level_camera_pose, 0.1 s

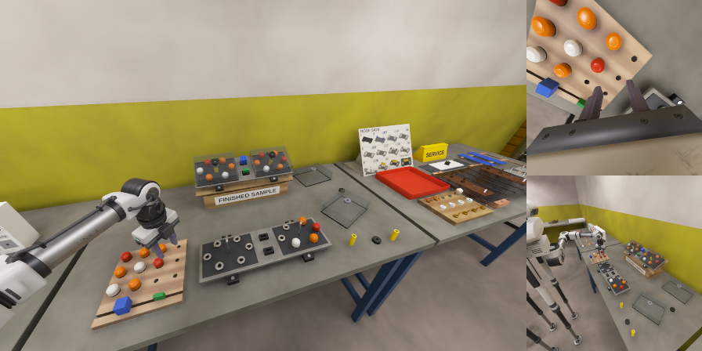R -308 495 353, 0 100 0, 40 0 92, 43. Base. Camera 583, 0 53 85, 100 0 0
R423624338500600500540500592043 B500500500

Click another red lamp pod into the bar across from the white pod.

R414626336499600500540500592043
